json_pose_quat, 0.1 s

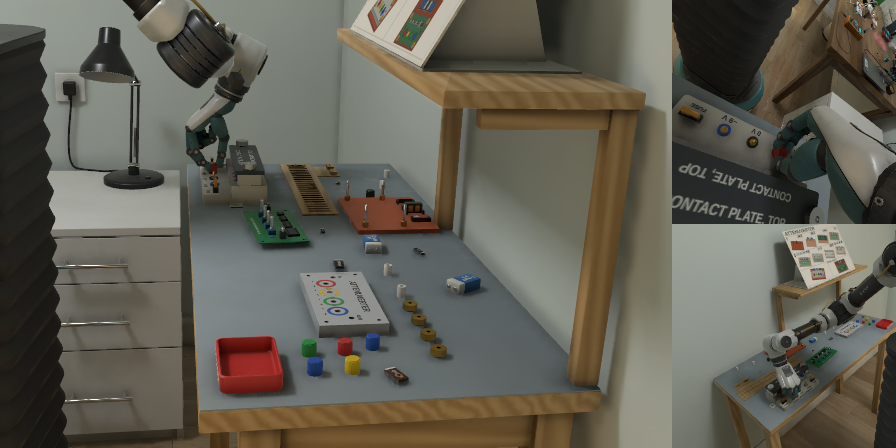R 314 -405 43, 3 -19 -98, -3 98 -19, 7, tips 12 35 124, 24 55 125, 5 59 125, -10 40 60, -21 40 55. Base. Camera -1392 -639 474, 95 -1 -31, 0 -100 4
{"arm": {"position": [0.314, -0.405, 0.043], "rotation": [0.012, -0.018, 0.995, -0.096], "gripper": 0.007, "thumb": [0.012, 0.035, 0.124], "index": [0.024, 0.055, 0.125], "middle": [0.005, 0.059, 0.125], "ring": [-0.010, 0.040, 0.060], "little": [-0.021, 0.040, 0.055]}, "base": [0.000, 0.000, 0.000]}

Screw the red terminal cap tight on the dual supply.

{"arm": {"position": [0.315, -0.405, 0.044], "rotation": [0.033, 0.176, 0.979, -0.092], "gripper": 0.000, "thumb": [0.019, 0.059, 0.114], "index": [0.021, 0.044, 0.120], "middle": [0.005, 0.046, 0.119], "ring": [-0.010, 0.041, 0.058], "little": [-0.021, 0.040, 0.053]}}
